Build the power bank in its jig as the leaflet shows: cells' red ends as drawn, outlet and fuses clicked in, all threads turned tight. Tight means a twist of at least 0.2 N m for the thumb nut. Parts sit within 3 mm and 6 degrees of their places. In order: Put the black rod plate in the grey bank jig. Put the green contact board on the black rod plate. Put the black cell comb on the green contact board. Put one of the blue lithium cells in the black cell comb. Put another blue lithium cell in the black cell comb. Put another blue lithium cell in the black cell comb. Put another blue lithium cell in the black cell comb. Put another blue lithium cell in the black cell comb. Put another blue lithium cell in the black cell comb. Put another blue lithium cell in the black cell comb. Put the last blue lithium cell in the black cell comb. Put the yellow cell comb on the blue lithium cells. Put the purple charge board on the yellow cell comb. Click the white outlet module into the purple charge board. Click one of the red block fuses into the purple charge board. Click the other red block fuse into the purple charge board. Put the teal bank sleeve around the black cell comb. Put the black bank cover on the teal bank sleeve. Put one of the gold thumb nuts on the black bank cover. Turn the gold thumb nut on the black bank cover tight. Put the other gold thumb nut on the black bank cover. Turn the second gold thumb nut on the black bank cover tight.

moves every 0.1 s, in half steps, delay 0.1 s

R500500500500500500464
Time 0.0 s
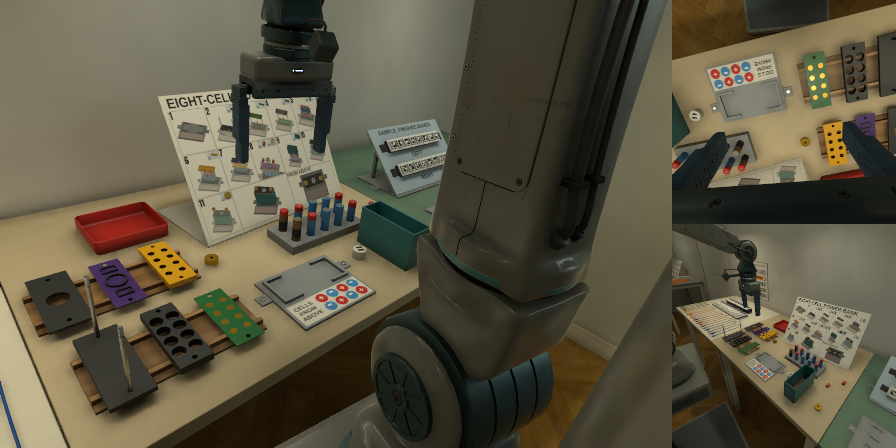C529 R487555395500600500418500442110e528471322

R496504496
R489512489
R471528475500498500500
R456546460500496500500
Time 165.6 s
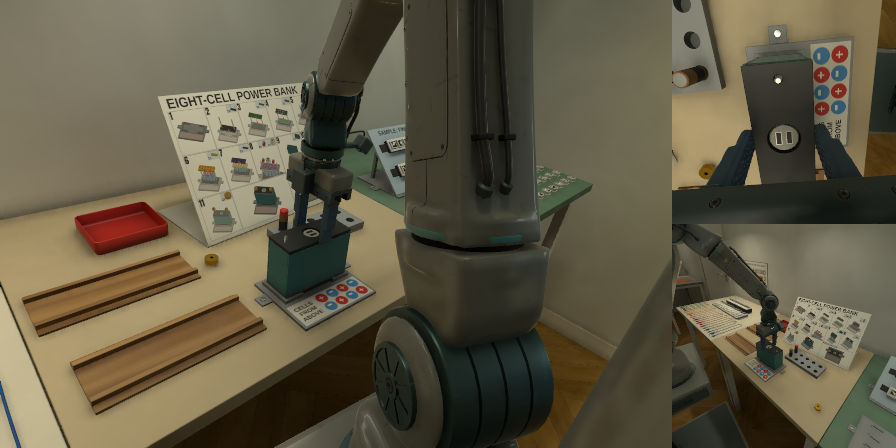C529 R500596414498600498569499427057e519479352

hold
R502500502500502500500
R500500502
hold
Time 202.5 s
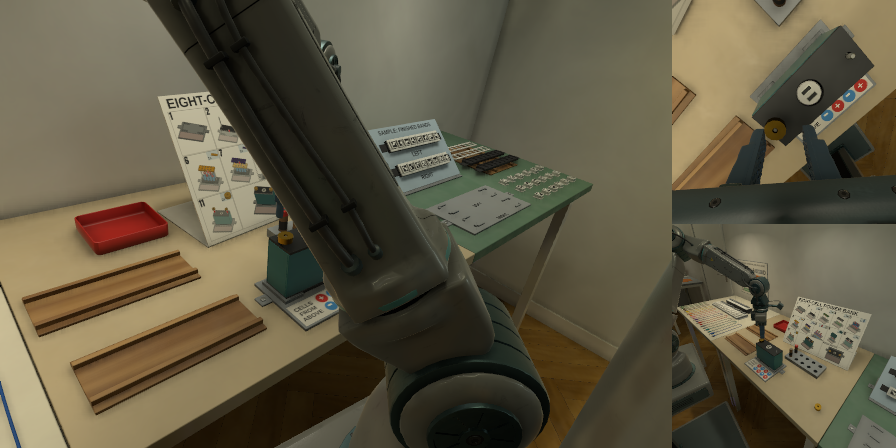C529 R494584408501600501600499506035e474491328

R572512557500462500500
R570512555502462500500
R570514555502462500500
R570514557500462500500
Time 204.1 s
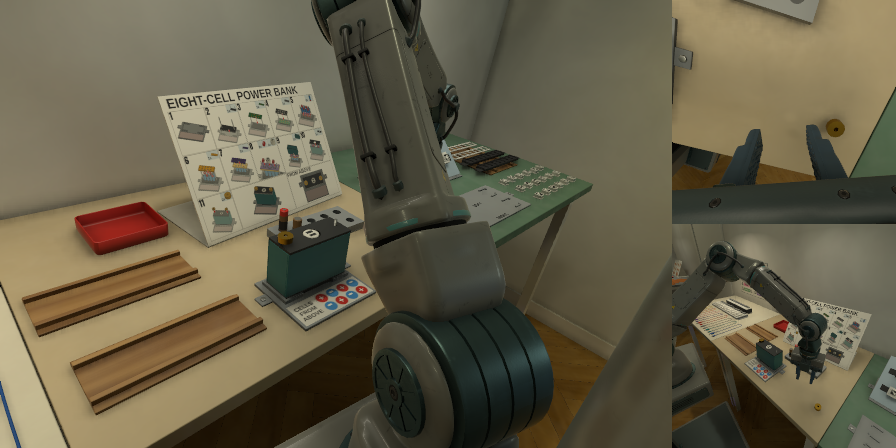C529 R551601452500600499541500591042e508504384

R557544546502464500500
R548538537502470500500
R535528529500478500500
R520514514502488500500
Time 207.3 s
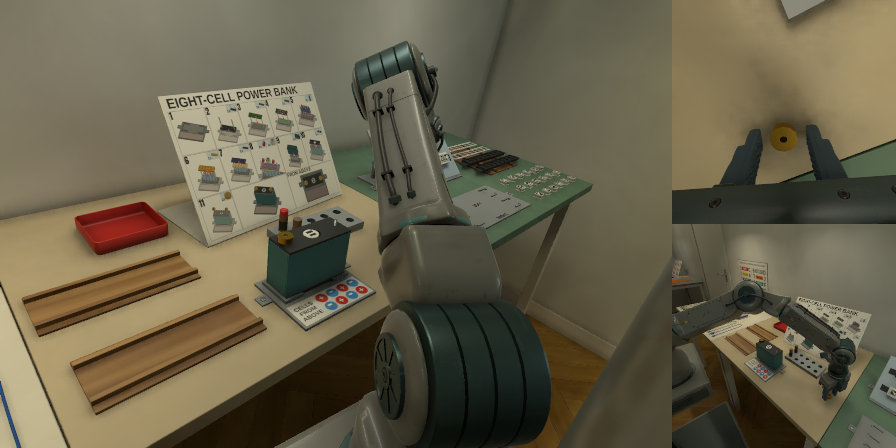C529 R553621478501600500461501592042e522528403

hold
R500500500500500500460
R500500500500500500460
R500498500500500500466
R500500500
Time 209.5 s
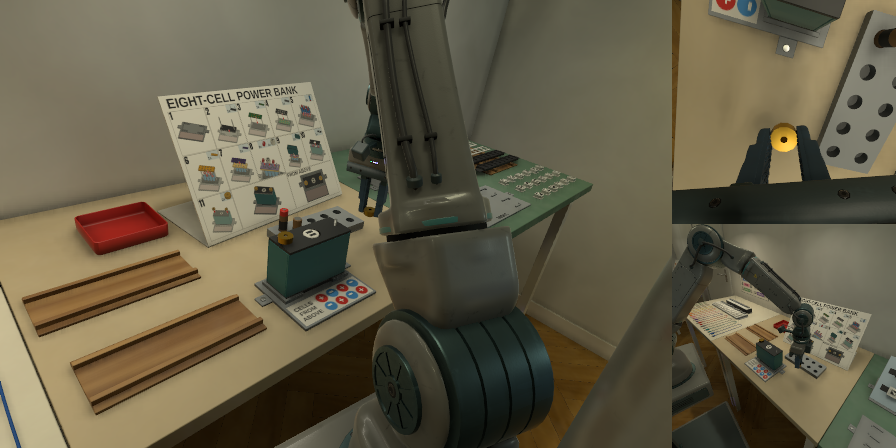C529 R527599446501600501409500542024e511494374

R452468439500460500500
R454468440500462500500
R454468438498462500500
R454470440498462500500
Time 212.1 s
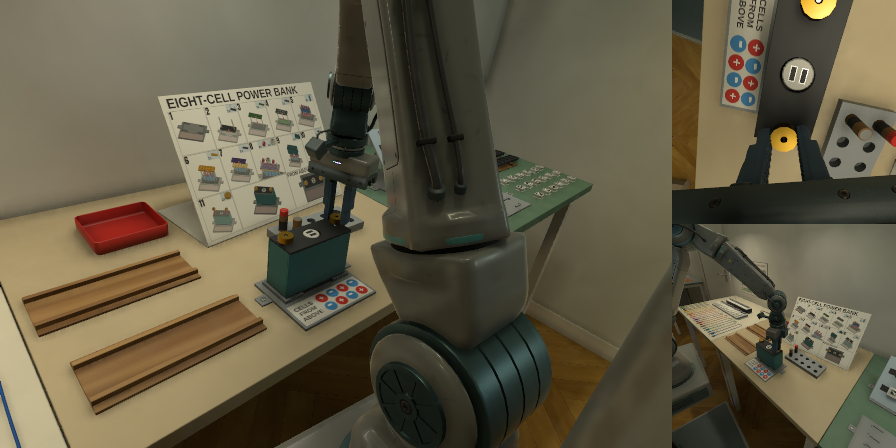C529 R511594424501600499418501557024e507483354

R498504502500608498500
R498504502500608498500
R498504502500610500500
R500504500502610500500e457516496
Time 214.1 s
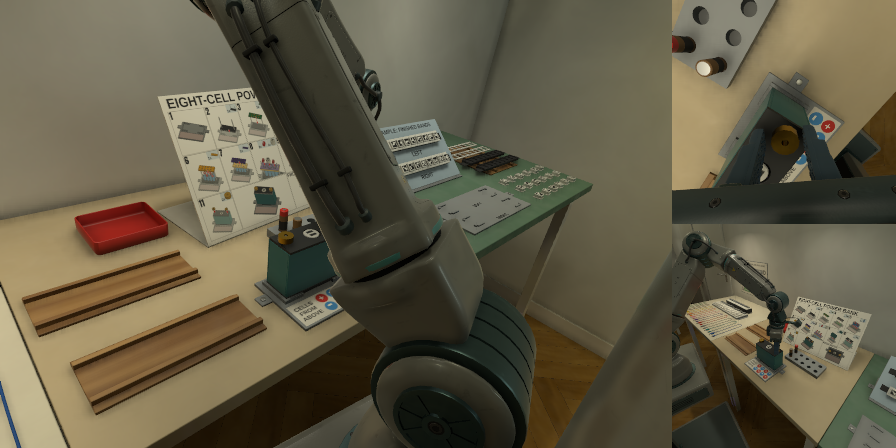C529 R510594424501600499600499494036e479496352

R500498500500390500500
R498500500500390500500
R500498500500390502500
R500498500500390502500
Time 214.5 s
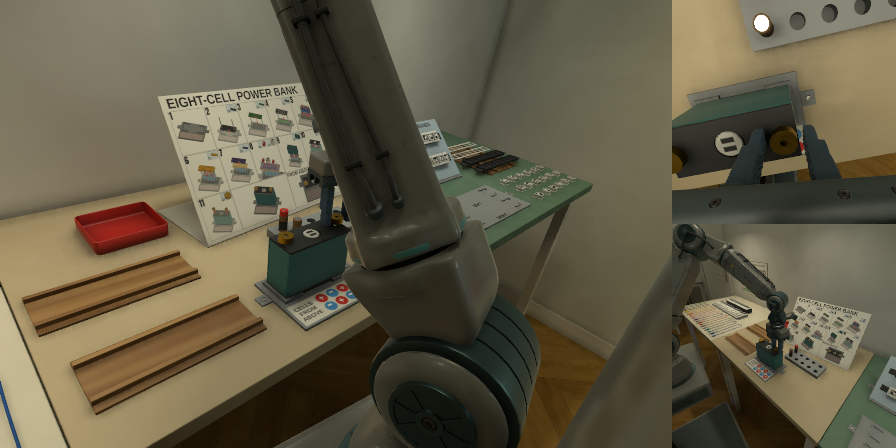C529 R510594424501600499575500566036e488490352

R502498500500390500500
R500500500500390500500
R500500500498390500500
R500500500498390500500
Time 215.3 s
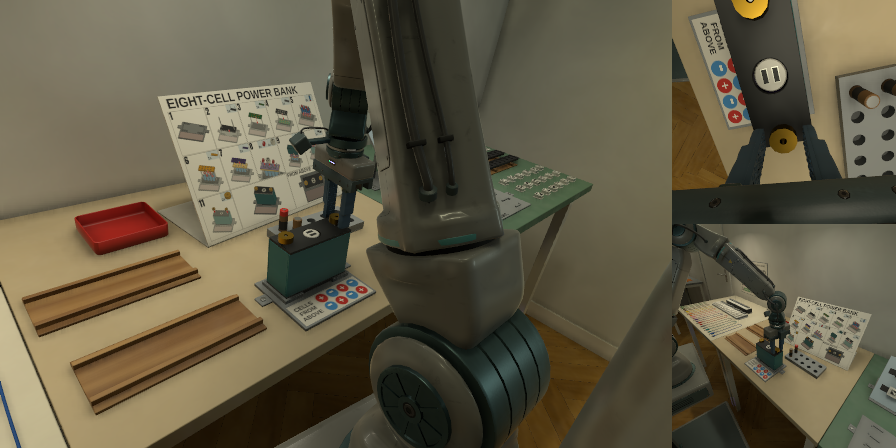C529 R510594424501600499433501574036e505483354

R500500500500388500500e520496502
R500500500500388500500
R500500500500390500500
R500500500498390500500
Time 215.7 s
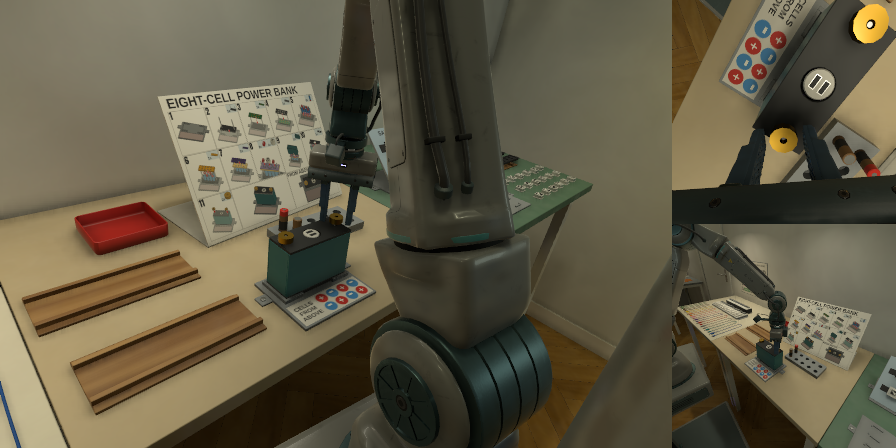C529 R510594424501600500400501504036e510482354

R500500500498390500500
R500498500500390500500
R502498500500390500500
R500500500500390500500
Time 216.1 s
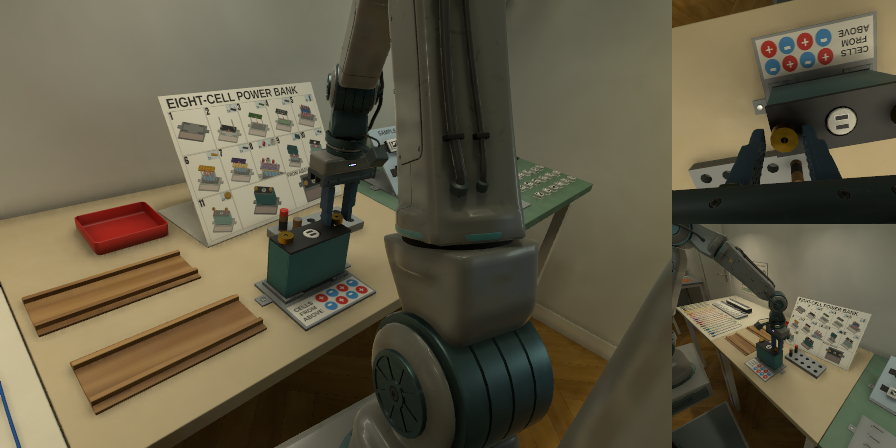C529 R510594424501600500427500432036e515481355

R500502500498390500500
R500500500498390500500
R500500500500390502500
R500500500500390502500
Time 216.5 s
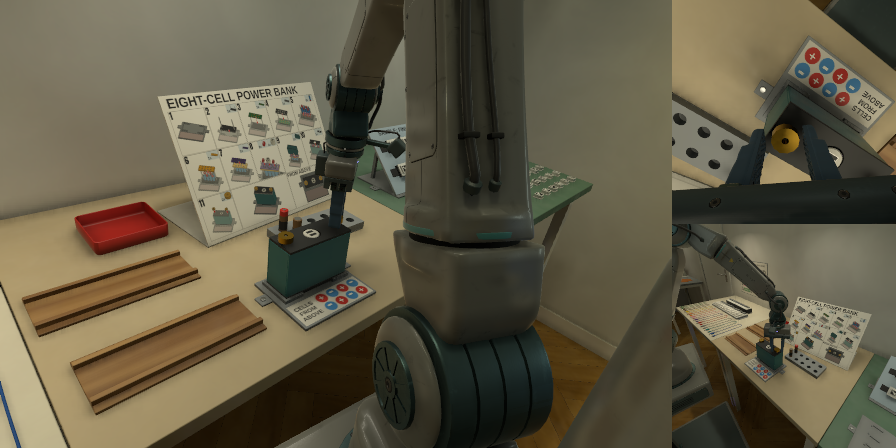C529 R510594424501600499496499400036e520481356

R502500498500390500500
R500500500500390500500
R500500500500396500500
R500500500500432500500
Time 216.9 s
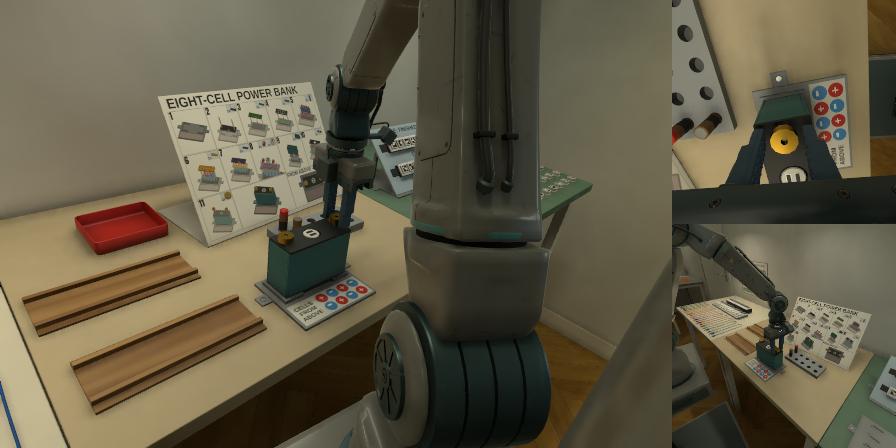C529 R510594424501600499568499427036e524481357

R500500500500480500465
R500500500500540500500
R500500500500586500500
R500500500500608500500
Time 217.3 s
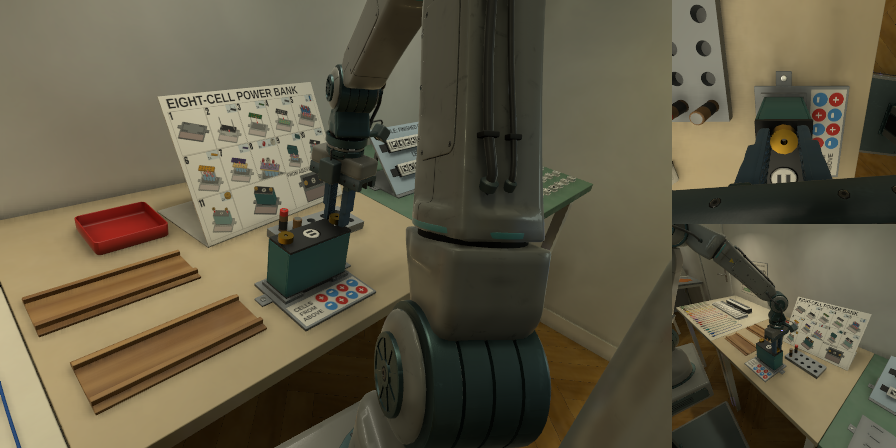C529 R510594424501600499569499427025e525481357

R500500500500610500500
R500500500500610500500
R500500502500612500500
R500500502502612500500e471502495
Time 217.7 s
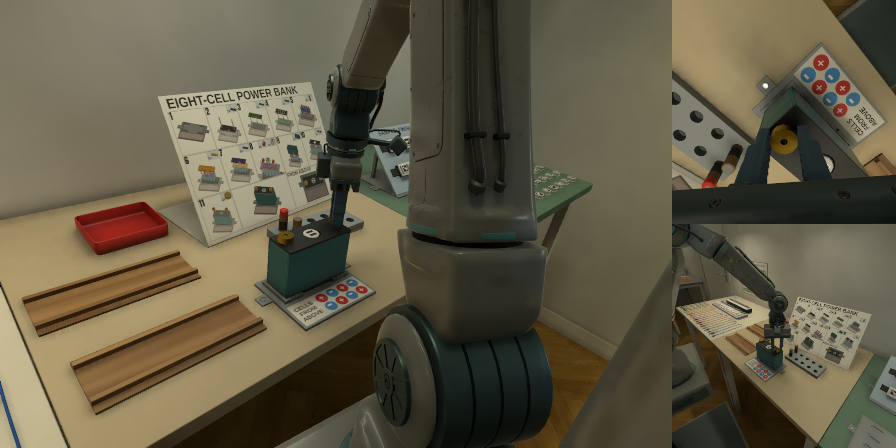C529 R510594424500600499497499400025e521481356

R500500502502610498500
R500500502500610498500
R500500502500612500500
R500500502502612500500
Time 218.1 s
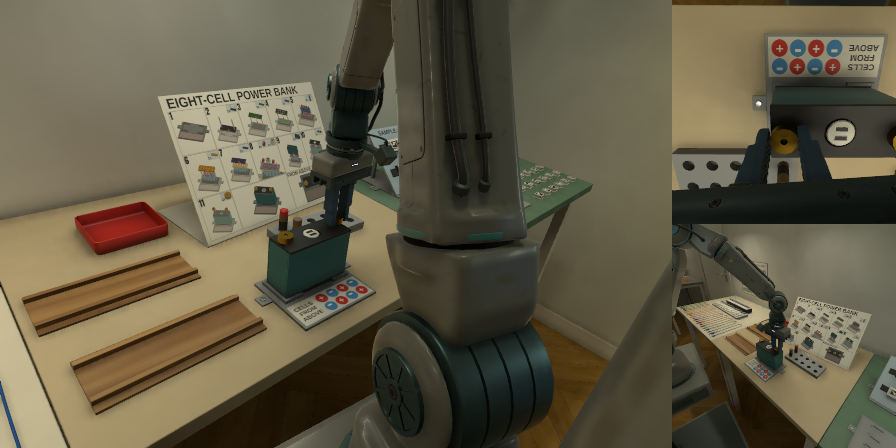C529 R510594424501600499427500432025e516481355

R500500502502610500500
R500500502502610500500
R500500502502612498500
R500500502500612498500
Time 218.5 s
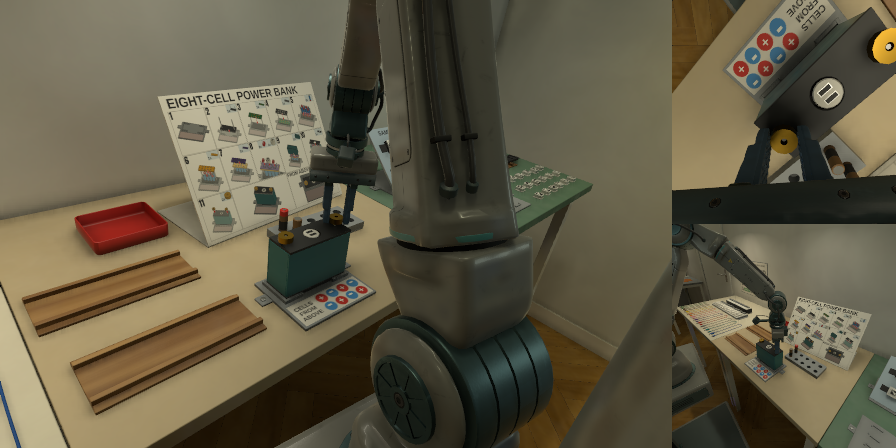C529 R510594424501600499400501505025e512482355

R500500502500610500500
R502502502502610500500
R502502502502610498500
R500502502500612498500e459512496
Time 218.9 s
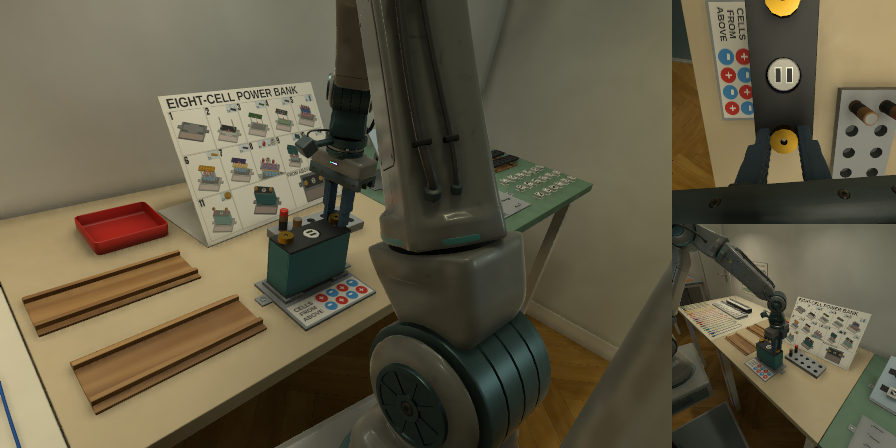C529 R510594424501600499433501574025e506483354

R500502502500612500500
R500502500500610500500
R502502500500610498500
R502502500500610498500
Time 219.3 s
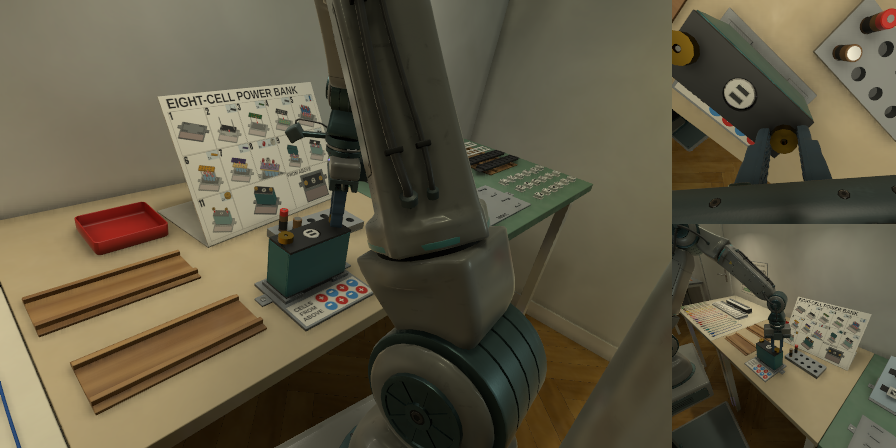C529 R510594424500600499506501600025e499485353

R502502500500612498500
R500502500500612500500
R500502500500610498500
R500502500500610498500e446530500
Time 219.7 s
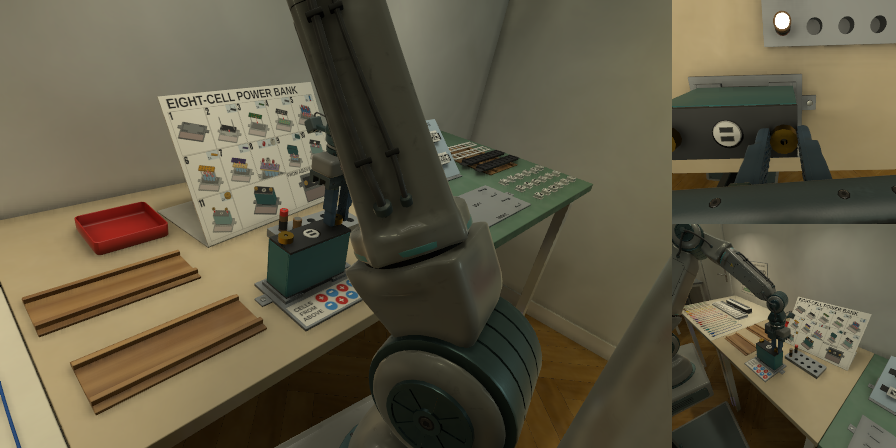C529 R510594424500600499576500566025e491489352

R500502500500610498500
R500504500500610498500
R500504500500604498500
R500502500500568498500
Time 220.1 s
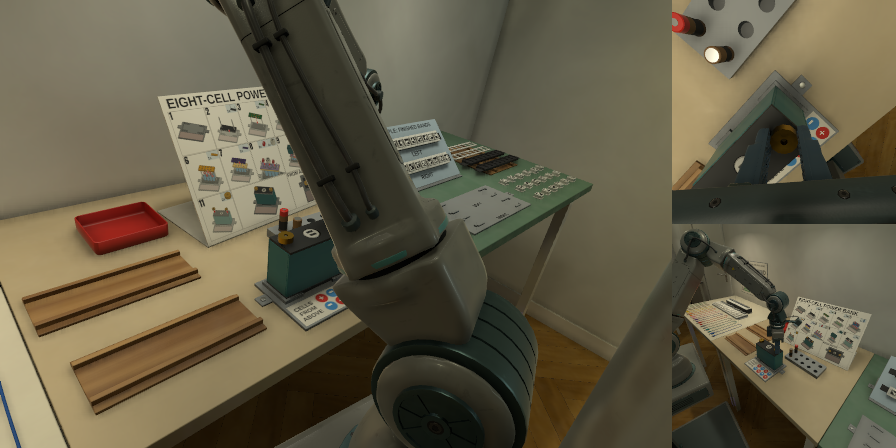C529 R510594424500600499600499493025e481495352

hold
R500502500500504500500
hold
R500502500500492500510
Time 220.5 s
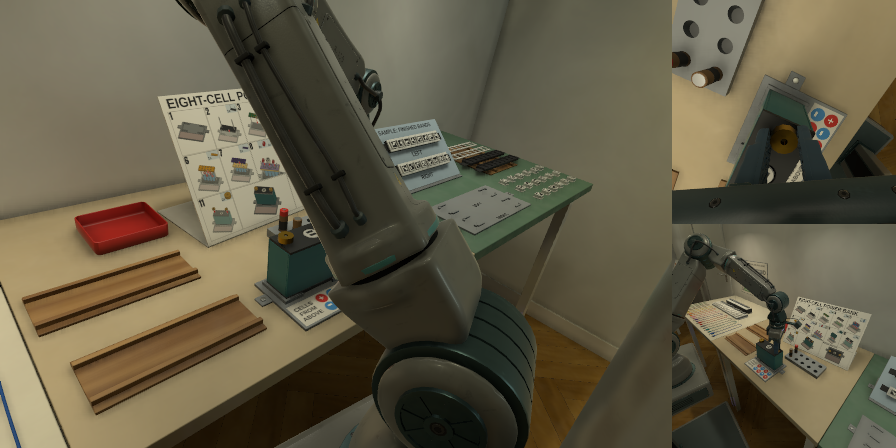C529 R510594424501600499596499473025e477497353

R500502500500456500500
R500502500500416500500
R502500500500394500500
R500498500500388500500
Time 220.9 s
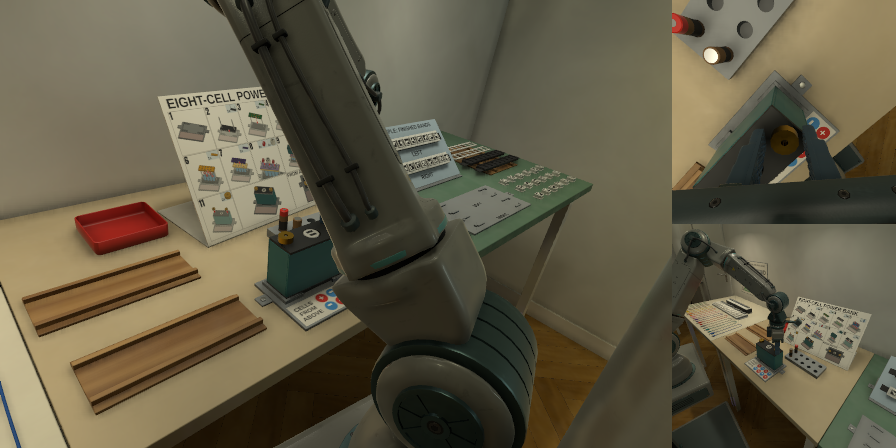C529 R510595424501600499599499512035e481495353

R500498500500388502500
R500498500500390502500
R502500500500390500500
R500500500500390500500
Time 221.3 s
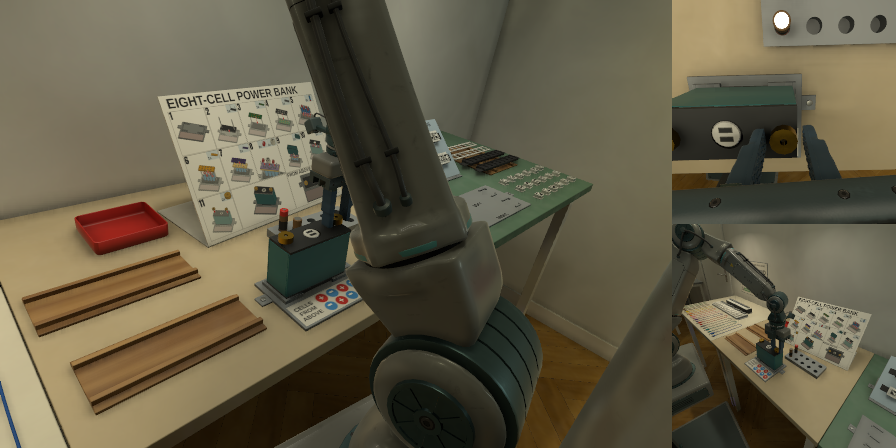C529 R510594424501600499561500579035e491489353

R500498500500388500500
R500498500500390500500
R500498500498390500500
R500500500498390500500
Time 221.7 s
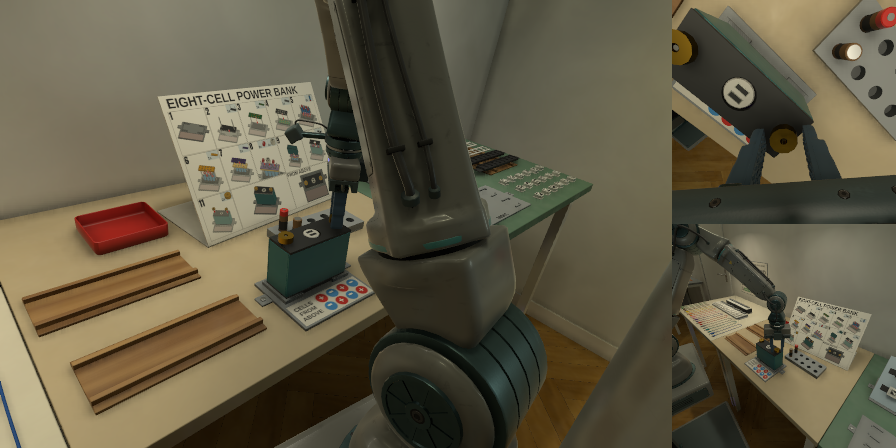C529 R510594424501600499487501599035e499485353

R500500502498390502500
R500500500500390502500
R500498500500388500500
R500498498500388500500
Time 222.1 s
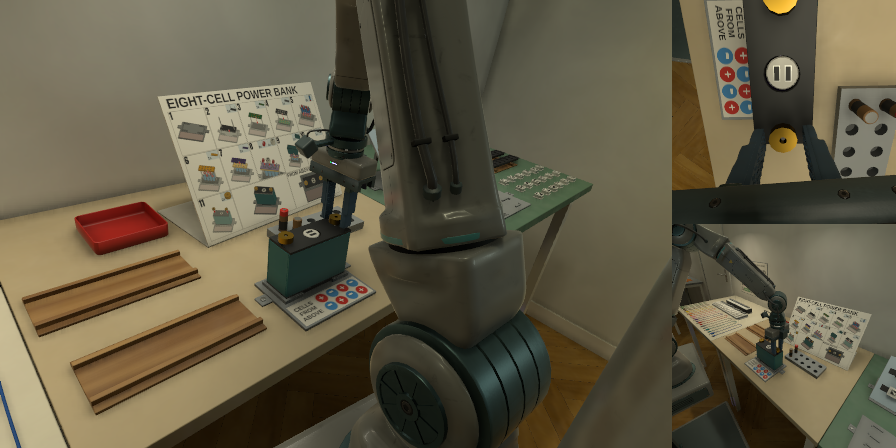C529 R510594424501600499420501560035e506483354

R500498500500390500500
R502500500498390500500
R500500500498390500500
R500500500500390500500
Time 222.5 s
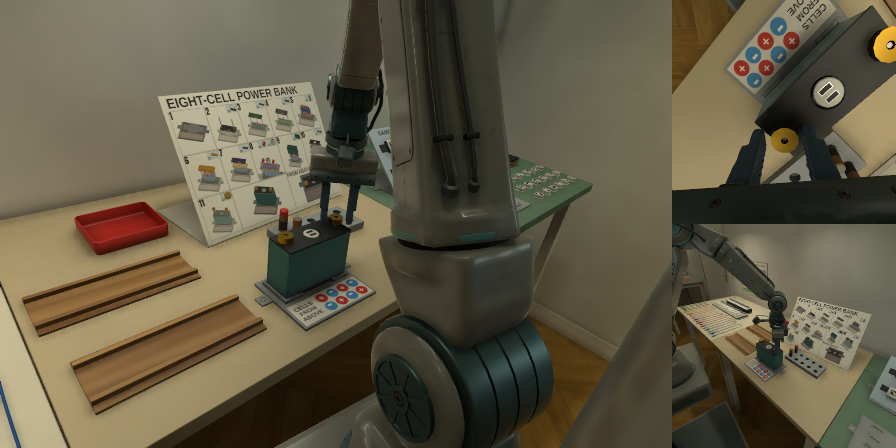C529 R511594424501600499401501485035e512482355

R500500500500390500500
R500500500498388500500
R500500500498388500500e514500503
R500500500500390502500
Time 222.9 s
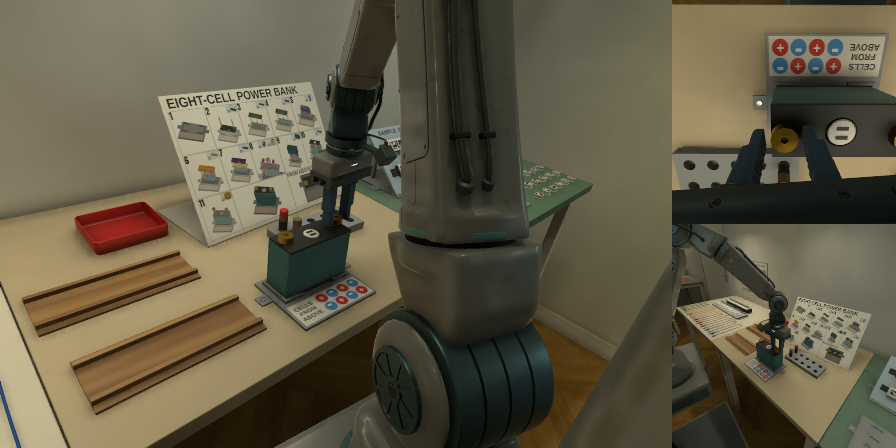C529 R510594424501600499442500419035e517481356

R500498498500390502500
R502498500500390500500
R502500500500388500500
R500500500500388500500
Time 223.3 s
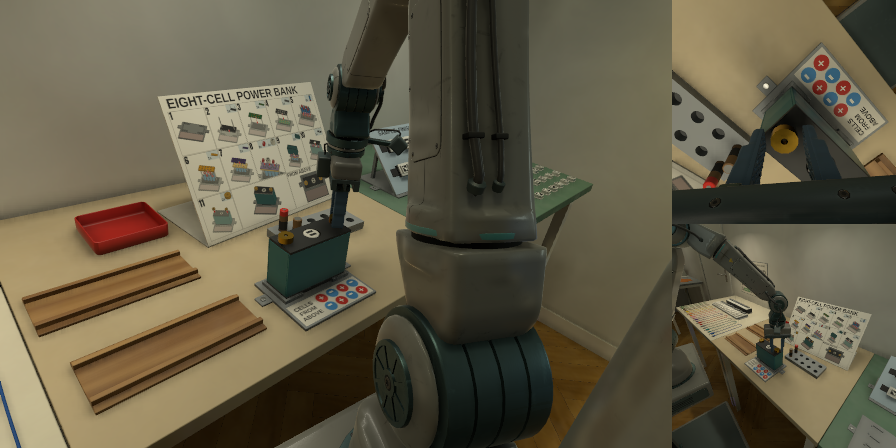C529 R511594424501600499516499401035e521481356

R500500500500390500500
R500500500500398500500
R500500500500434500500
R500500500500480500465
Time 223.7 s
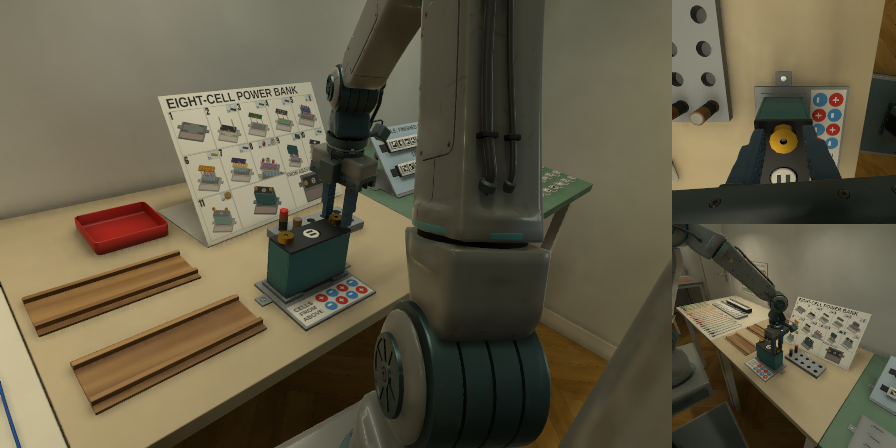C529 R510594424501600499579499439035e525481357

R498500500500538500500
R498500500500584500500
R500500500500608500500
R500500500500612500500
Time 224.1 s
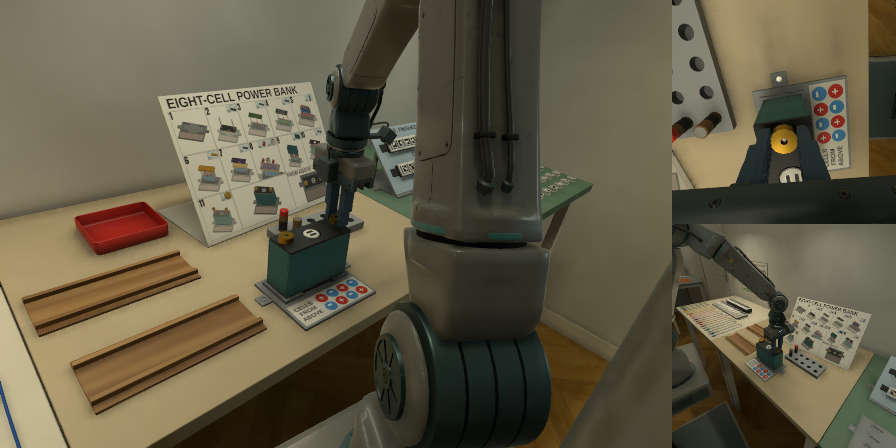C529 R511594424501600499554499416024e524481357

R498500500500612500500
R498500502502610500500
R498500502502610500500
R500500502502612500500
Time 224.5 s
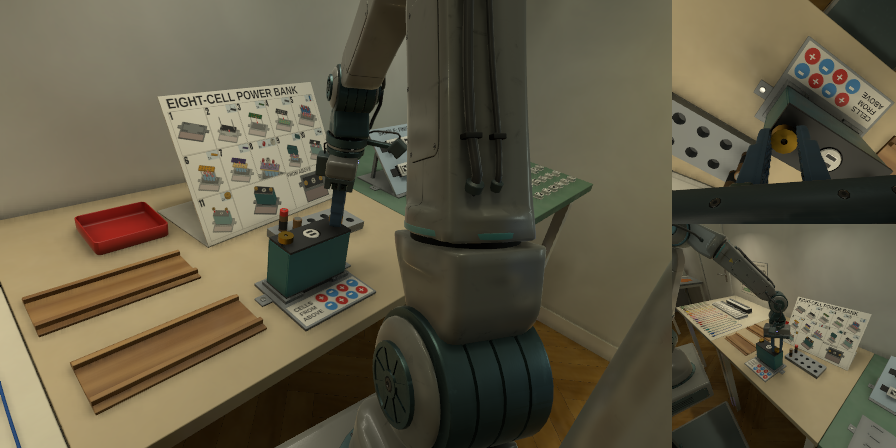C529 R510594424501600499478499402024e520481356

R500500502500612500500
R500500502502610500500e471502495
R500500502502610500500
R500500502502612500500
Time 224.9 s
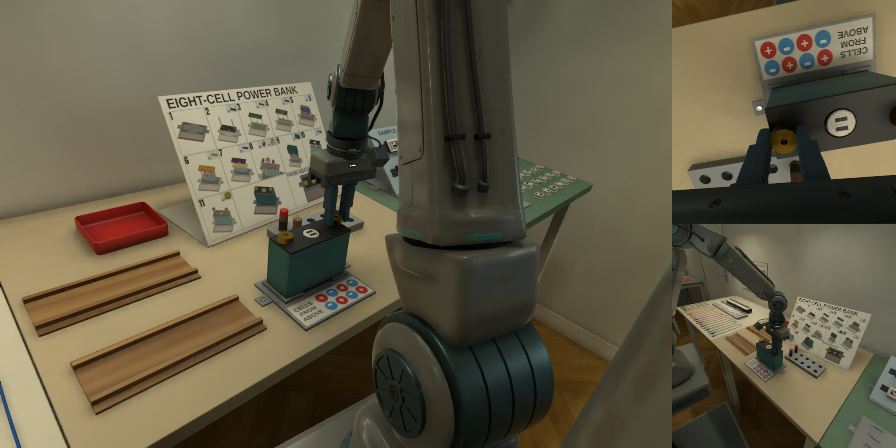C529 R510594424501600499415500447024e515481355

R500500502500612498500
R500500502500610498500
R500500502502610498500
R502502502502610500500
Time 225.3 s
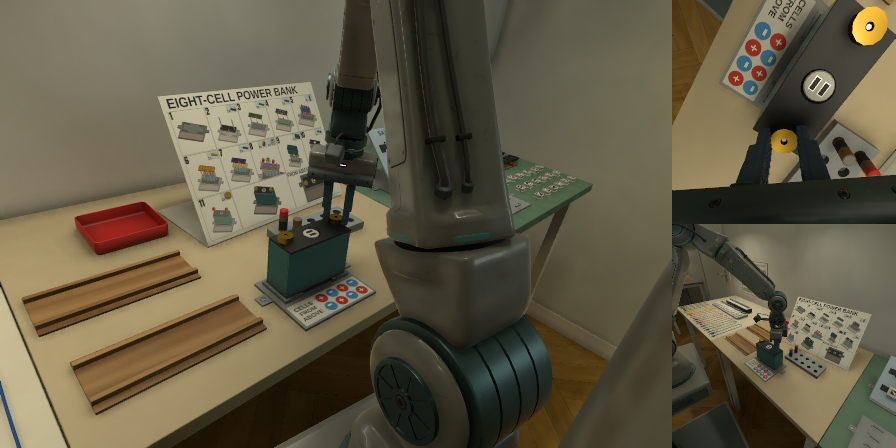C529 R510594424501600499403501523024e510482354

R502502502502612500500
R502502502500612498500
R502502502500612498500
R502502502500610498500
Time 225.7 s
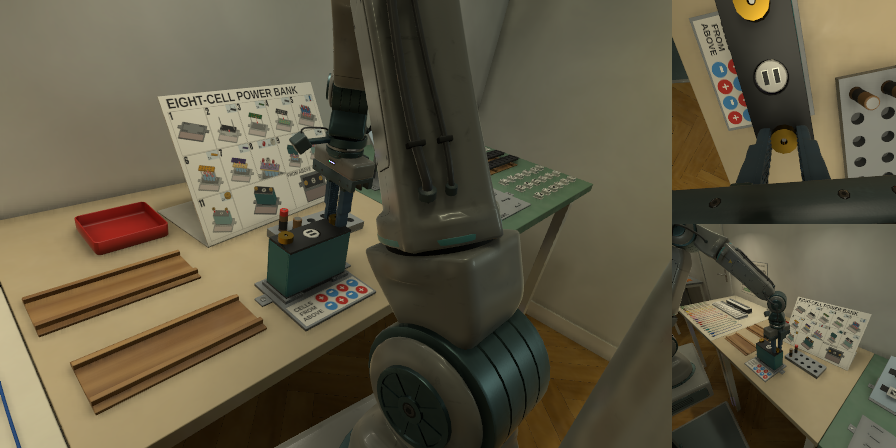C529 R510594424501600499449501586024e505483354

R502502502500610498500e457514496
R502502502500610498500
R502502500500612498500
R502502500500612498500
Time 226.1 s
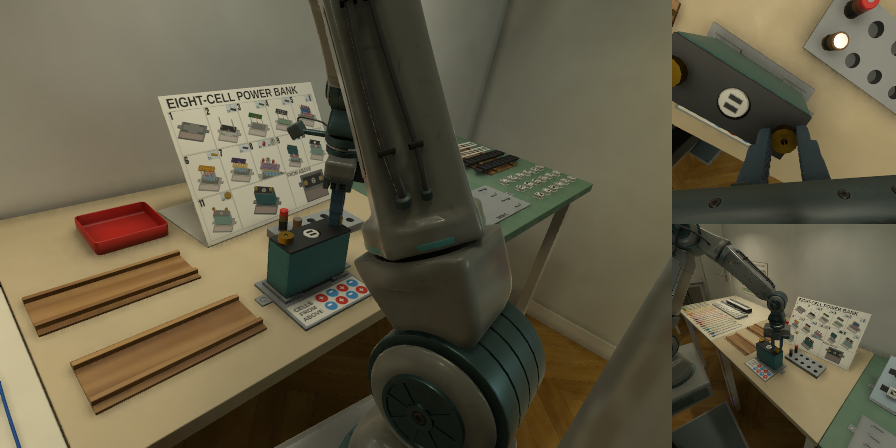C529 R510594424500600499525501597024e497486353

R502502500500610498500
R502502500500610498500
R502502500500612498500
R502504500500612498500
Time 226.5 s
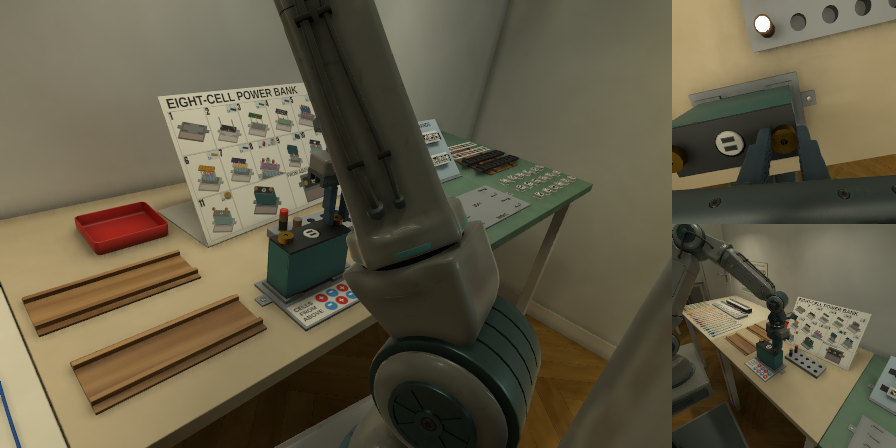C529 R510594424500600499586500550024e489490352

R500504500500610498500e444538500
R500504498500602498500
R500504498500566498500
hold
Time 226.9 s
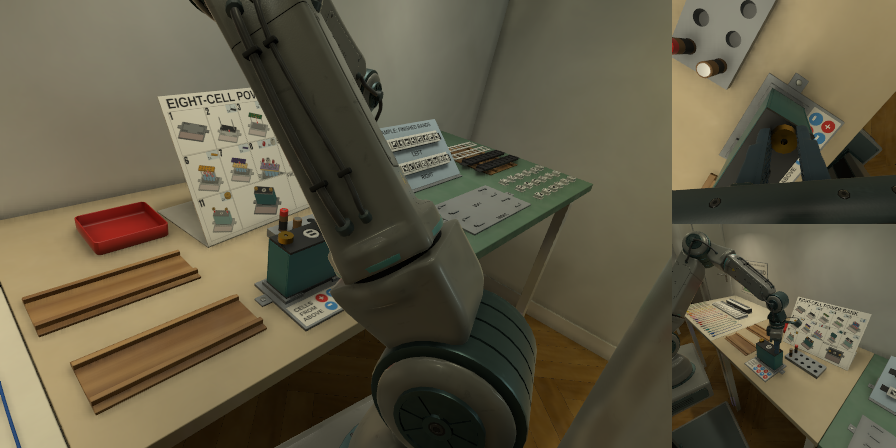C529 R511594424500600499598500478024e479496352

R500504498500504500500
hold
hold
R500502498498454498512
